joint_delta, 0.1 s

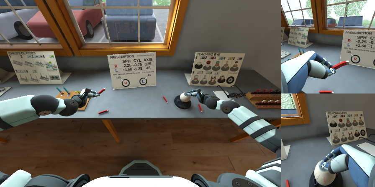R joints 52 75 118 101 25 23 -24, 592 -356 123, 51 56 -65, 73 -69 -3, 0, tips 14 31 104, 15 46 104, 5 37 59, -8 34 52. L joints 150 65 28 135 41 37 24, 500 262 219, 52 -51 -69, -70 -71 0, 0, tips 14 -31 105, 15 -44 106, 5 -37 54, -8 -36 48. Torso joints 737. Base. Head 0 49. Camera 130 0 647, 66 0 -75, 0 -100 0

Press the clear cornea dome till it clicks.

R514543505531525483524500t499497500i499503500m500500500r500500500 L507503499506506501503501t501492498i501508497m500500500r500500500 B500500500
